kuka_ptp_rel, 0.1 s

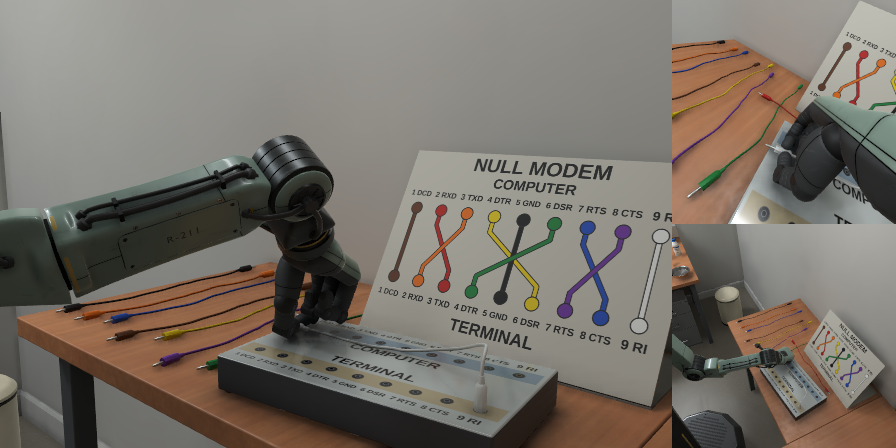R joints 75 15 90 32 -80 -27, 353 -489 44, 18 20 -96, 75 -66 1, 0, tips 22 44 127, 25 67 130, 8 52 81, -13 49 72. Torso joints 695. Base. Camera -465 -399 326, 97 -17 -17, -17 -99 0

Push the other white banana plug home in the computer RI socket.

PTP_REL {A1 -0.17, A2 -0.22, A3 1.38, A4 -0.59, A5 -0.43, A6 -0.03}
GRIP(0.3)
SET_middle({middle_x 0.0, middle_y 0.0, middle_z -1.9})
SET_ring({ring_x 0.0, ring_y 0.4, ring_z -1.4})
